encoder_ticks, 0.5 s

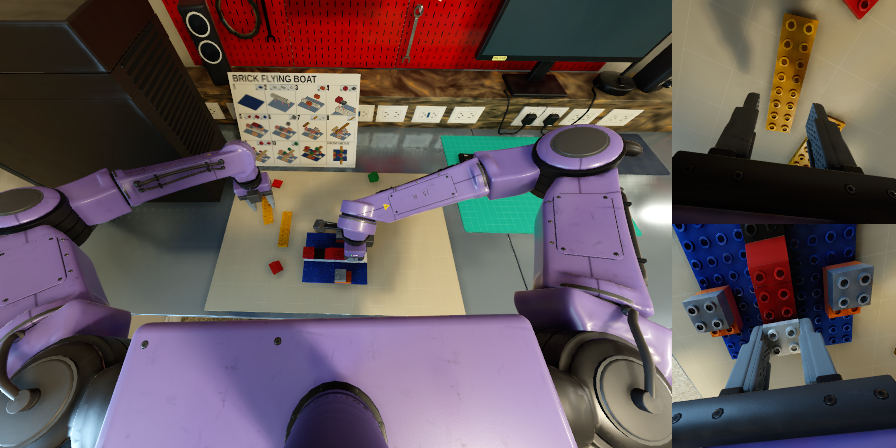R joints 97 27 61 123 59 77 -12, 335 -53 69, 0 0 -100, 100 -6 0, 31. L joints 85 49 74 98 -71 -84 -94, 506 225 60, 0 0 -100, 21 -98 0, 47. Torso joints 838. Base. Head -1 63. Camera 113 -1 684, 45 -1 -89, -2 -100 0
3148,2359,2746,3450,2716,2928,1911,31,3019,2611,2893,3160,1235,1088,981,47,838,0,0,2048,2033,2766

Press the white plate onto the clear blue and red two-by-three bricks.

3129,2353,2732,3437,2700,2913,1916,0,3018,2608,2893,3155,1237,1088,978,47,838,0,0,2048,2034,2765
